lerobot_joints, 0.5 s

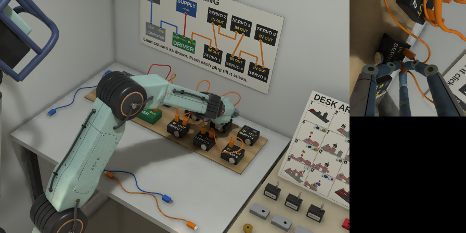R joints 18 18 94 72 19 -78, 680 -137 73, 77 4 -64, 64 -2 77, 19, tips 0 -25 144, 11 -7 142, -12 -6 141. Torso joints 56. Base. Camera -564 -673 1152, 66 40 -64, 56 -83 5
{"j1.pos": 17.6, "j2.pos": 17.6, "j3.pos": 94.0, "j4.pos": 72.4, "j5.pos": 18.9, "j6.pos": -78.4, "grip.pos": 13, "thumb_x.pos": 0.0, "thumb_y.pos": -25.4, "thumb_z.pos": 144.1, "index_x.pos": 11.2, "index_y.pos": -7.0, "index_z.pos": 141.7, "middle_x.pos": -12.0, "middle_y.pos": -6.0, "middle_z.pos": 141.3, "t1.pos": 56.1, "forward.pos": 0.0, "left.pos": 0.0, "turn_left.pos": 0.0}

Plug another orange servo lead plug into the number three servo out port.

{"j1.pos": 17.7, "j2.pos": 16.8, "j3.pos": 93.3, "j4.pos": 67.8, "j5.pos": 19.6, "j6.pos": -73.7, "grip.pos": 19, "thumb_x.pos": 0.0, "thumb_y.pos": -25.1, "thumb_z.pos": 144.1, "index_x.pos": -18.7, "index_y.pos": -9.4, "index_z.pos": 121.6, "middle_x.pos": 17.0, "middle_y.pos": -8.1, "middle_z.pos": 123.1, "t1.pos": 56.0, "forward.pos": -0.1, "left.pos": 0.1, "turn_left.pos": 0.0}
